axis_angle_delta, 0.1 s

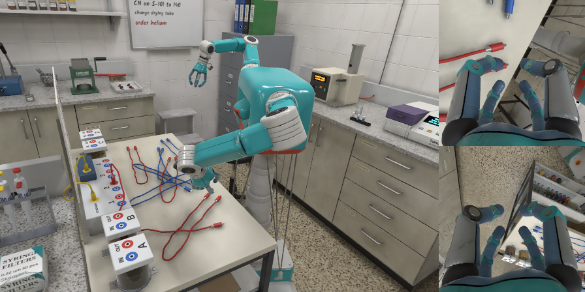R 330 -443 245, 29 0 -96, 1 100 0, 34, tips 0 -24 124, 24 0 123, 0 24 123, -24 0 123. L 301 358 82, -32 -55 -77, 33 -83 45, 35, tips 0 24 123, 24 0 123, 0 -24 123, -24 0 123. Base. Camera 366 1202 649, -10 -89 -44, -99 10 4

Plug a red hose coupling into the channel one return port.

right position: 0.0 0.0 0.0; gripper: 3.4; index: 0.0 0.0 0.0; middle: 0.0 0.0 0.0; ring: 0.0 0.0 0.0
left position: 0.0 -0.2 -0.4; gripper: 3.4; thumb: 0.0 0.0 0.0; index: 0.0 0.0 0.0; middle: 0.0 0.0 0.0; ring: 0.0 0.0 0.0
base: 0.0 0.0 0.0
